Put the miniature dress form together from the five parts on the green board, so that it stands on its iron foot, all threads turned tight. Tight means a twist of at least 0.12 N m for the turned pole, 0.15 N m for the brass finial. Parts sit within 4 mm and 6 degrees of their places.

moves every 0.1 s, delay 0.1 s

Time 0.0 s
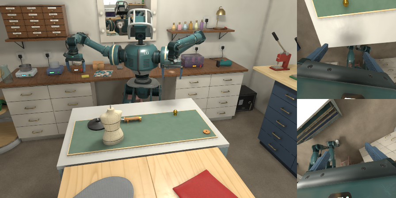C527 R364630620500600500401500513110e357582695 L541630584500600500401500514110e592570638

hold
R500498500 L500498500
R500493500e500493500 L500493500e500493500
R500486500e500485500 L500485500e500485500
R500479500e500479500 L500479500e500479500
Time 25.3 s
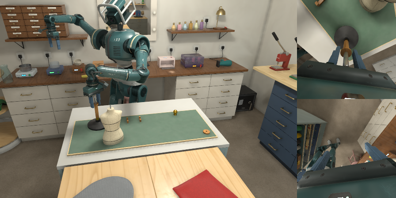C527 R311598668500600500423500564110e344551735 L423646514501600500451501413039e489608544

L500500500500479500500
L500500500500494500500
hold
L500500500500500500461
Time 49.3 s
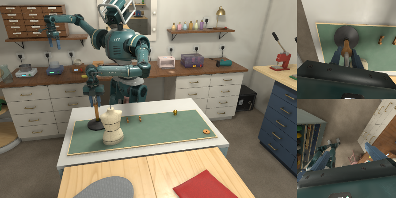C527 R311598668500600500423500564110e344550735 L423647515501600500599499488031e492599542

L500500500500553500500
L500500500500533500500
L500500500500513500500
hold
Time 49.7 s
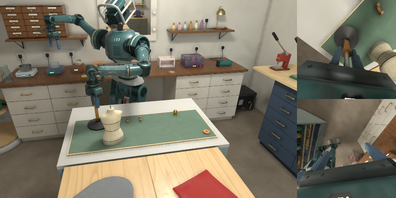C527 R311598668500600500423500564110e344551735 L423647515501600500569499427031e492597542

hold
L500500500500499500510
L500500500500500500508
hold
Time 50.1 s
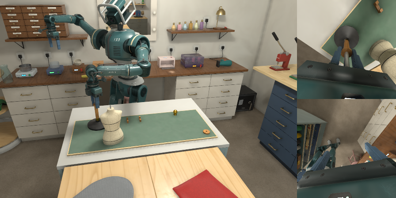C527 R311598668500600500423500564110e344551735 L423647515501600500567499426032e492597542

hold
L500500500500496500500
L500500500500480500500
L500500500500464500500
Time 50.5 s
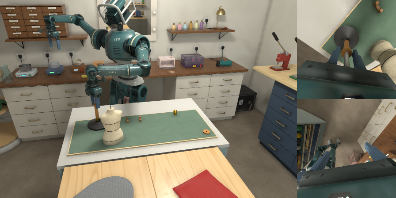C527 R311598668500600500423500564110e344551735 L423647515501600500568499427039e492597542

L500500500500456500500
L500500500500454500500e500501500
L500500500500454500500
L500500500500454500500
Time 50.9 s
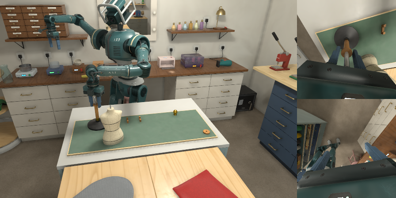C527 R311598668500600500423500564110e344551735 L423647515501600500598499478039e492598542

L500501500500454500500
L500501500500456499500
L500500500500473499500
L500500500500490500500
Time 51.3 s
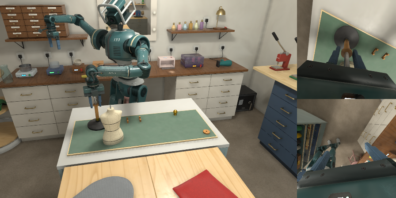C527 R311598668500600500423500564110e344551735 L423647515501600500590499544039e492600542

L500500500
L500500500500500500461
hold
hold
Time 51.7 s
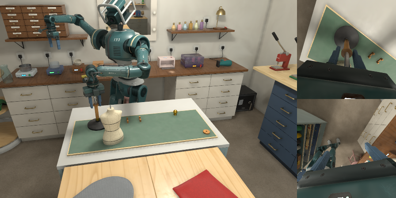C527 R311598668500600500423500564110e344551735 L423647515501600500586499552038e492600542

hold
L500500500500503500500
L500500500500514500500
L500500500500526500500e501495499
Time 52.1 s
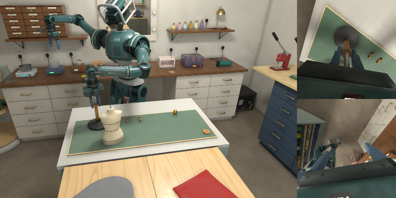C527 R311598668500600500423500564110e344551735 L423647515502600500586499551031e492600542

L499500500500533500500
L499500500500532500500
L499500500500520500500
L499500500500508500500
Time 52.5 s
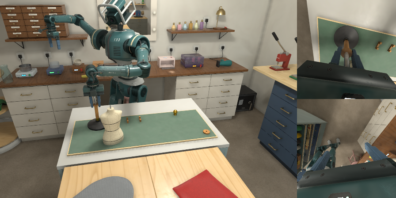C527 R311598668500600500423500564110e344551735 L423647515502600500599498516031e492599542

hold
hold
L499500500500501501521
hold
hold
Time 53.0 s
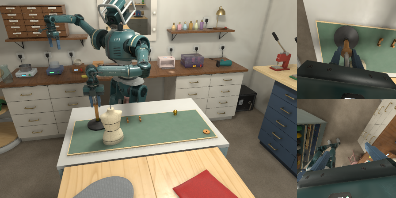C527 R311598668500600500423500564110e344551735 L423647515501600500600499505031e492599542

hold
hold
L500500500
hold
hold
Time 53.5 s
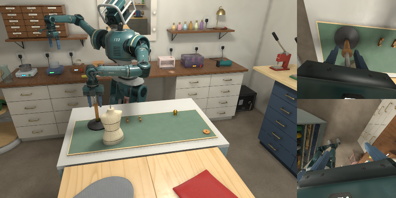C527 R310598668500600500423500564110e344551735 L422647515501600500600499504048e492599542

hold
hold
L500495500500500500508
L500488500
L500479499
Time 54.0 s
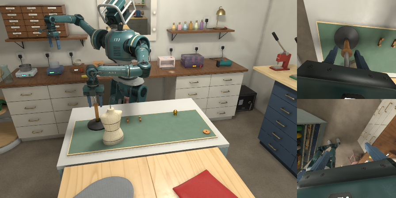C527 R311598668500600500423500564110e344551735 L423647515501600500600499504052e492599542

L501472498500498499500
L504468495500492500500
L507468492500486500500
L511473486500478500500
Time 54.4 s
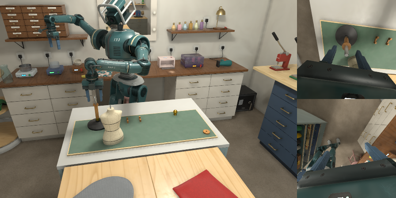C527 R310598668500600500423500564110e344551735 L423636514501600500600499509060e492594541

L514480481500471500500
L517487476500464500500e505491500
L519492474500460500500
L520493473500459500500
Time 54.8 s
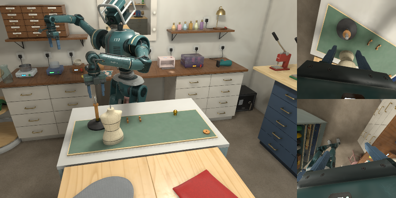C527 R311598668500600500423500564110e344551735 L429627506501600500587499548060e493590541

L521494473500458500500
L520494474500458500500
L520494474500459500500
L520493473500459500500
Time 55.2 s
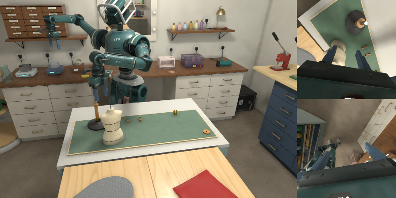C527 R311598668500600500423500564110e344551735 L438624495501600500543499590060e494589541

L520494473499459500500
L518495475499461500500
L517497477500464500500
L514499481500471500500
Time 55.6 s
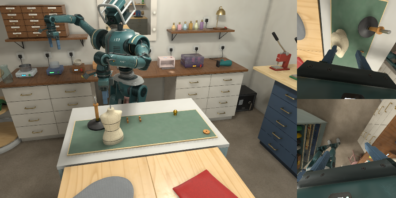C527 R311598668500600500423500564110e344551735 L446621484500600500484500599060e491586541

L510501486500478500500
L506502491499486500500
L504503495499493500500
hold
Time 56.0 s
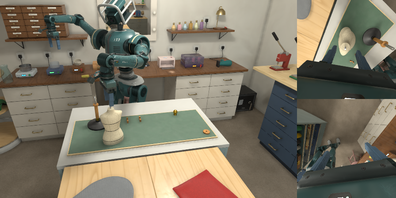C527 R311598668500600500423500564110e344551735 L451621477500600500451500587060e488584541

hold
L500500500500500500500
hold
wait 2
L500503500500500500488
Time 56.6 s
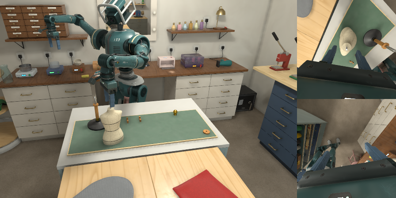C527 R311598668500600500423500564110e344551735 L452622477500600500449500586060e488585541

Re500500500 L500508501e504501500
L501514501
L501518501
L500519501
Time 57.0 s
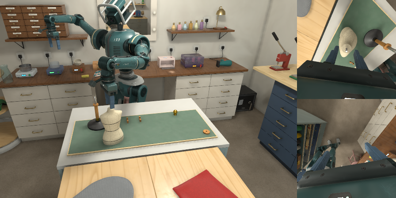C527 R311598668500600500423500564110e344551735 L452626477500600500449500586048e489586541

L500516500
L501511500
L500506500
hold
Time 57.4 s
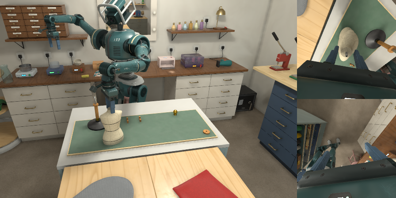C527 R311598668500600500423500564110e344551735 L452632477500600500449500586048e491589541

hold
L500500500500500500460
L500500500500500500460
L500500500500500500460
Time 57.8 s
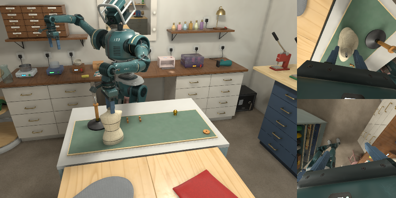C527 R311598668500600500423500564110e344551735 L452632477500600500449500586041e491589541

L500500500500500500463
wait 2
L500495501
L499489501500498500500
L496478503500492500500
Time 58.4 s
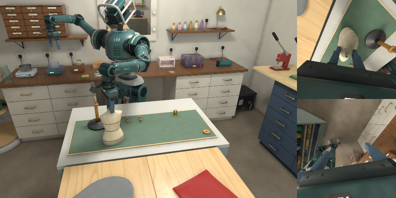C527 R311598668500600500423500564110e344551735 L452632477500600500450500586036e491589541

L492469507500485500500
L488460511500477500500
L484455514500470500500
L480452518500464500500
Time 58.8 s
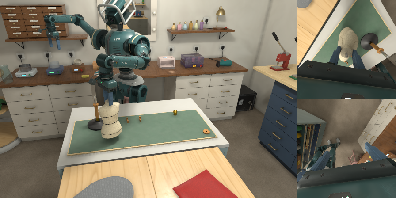C527 R311598668500600501423500564110e344551735 L449620480500600500432500574036e489585541

L478452519500460501500e488480502
L478453520500458501500e488471502
L479454520501458500500e489463506
L479456520501460500500e489461509
